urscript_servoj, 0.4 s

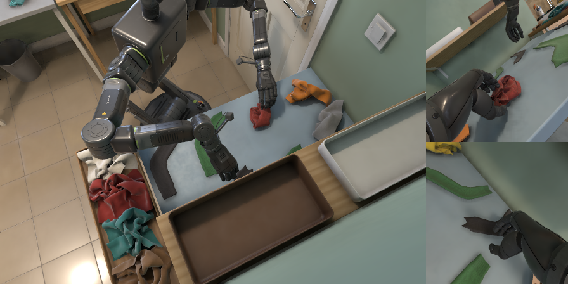R joints 131 61 -121 107 -111 69 -110, 548 -343 107, 0 0 -100, 94 -35 0, 30, tips 15 24 124, 21 70 125, 4 69 125, -12 70 122, -27 72 109. L joints 80 45 -86 107 57 -14 18, 541 12 37, 31 -48 -82, -44 69 -57, 46, tips 15 -17 124, 21 -77 125, 4 -77 125, -13 -78 122, -27 -80 109. Torso joints 192. Base. Camera 668 -619 1043, -21 34 -92, 88 47 -3
servoj([2.2925, 1.0715, -2.1087, 1.8729, -1.9337, 1.1997, -1.9221]) # right
rq_move(176) # right
set_thumb([0.015, 0.024, 0.124]) # right
set_index([0.021, 0.070, 0.125]) # right
set_middle([0.004, 0.069, 0.125]) # right
set_ring([-0.012, 0.070, 0.122]) # right
set_little([-0.027, 0.072, 0.109]) # right
servoj([1.4004, 0.7918, -1.4992, 1.8636, 1.0007, -0.2383, 0.3178]) # left
rq_move(134) # left
set_thumb([0.015, -0.017, 0.124]) # left
set_index([0.021, -0.077, 0.125]) # left
set_middle([0.004, -0.077, 0.125]) # left
set_ring([-0.013, -0.078, 0.122]) # left
set_little([-0.027, -0.080, 0.109]) # left
set_torso([0.192])
set_base([0.000, 0.000, 0.0000])

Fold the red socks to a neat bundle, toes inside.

rq_move(175) # right
set_thumb([0.015, 0.024, 0.125]) # right
servoj([1.3991, 0.7901, -1.4993, 1.8613, 0.9994, -0.2374, 0.3171]) # left
rq_move(161) # left
set_thumb([0.015, -0.022, 0.124]) # left
set_index([0.021, -0.072, 0.125]) # left
set_middle([0.004, -0.072, 0.125]) # left
set_ring([-0.013, -0.073, 0.122]) # left
set_little([-0.027, -0.074, 0.109]) # left
set_base([0.000, 0.000, -0.0001])
